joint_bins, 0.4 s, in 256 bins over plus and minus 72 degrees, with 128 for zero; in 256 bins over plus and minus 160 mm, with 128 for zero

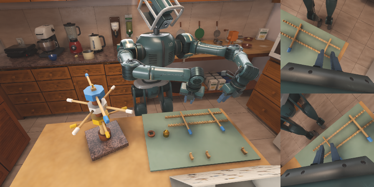R joints 94 11 -93 74 -64 89 -79, 445 28 159, -31 18 -93, 61 79 -6, 21. L joints 91 38 -89 76 -73 102 -139, 491 214 150, -31 -11 -94, -4 99 -10, 21. Torso joints 437. Base. Camera 985 -408 655, -79 23 -56, 30 95 -3

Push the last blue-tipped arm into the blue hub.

114 120 126 109 126 136 82 48 119 112 120 112 122 135 109 48 129 128 128 128
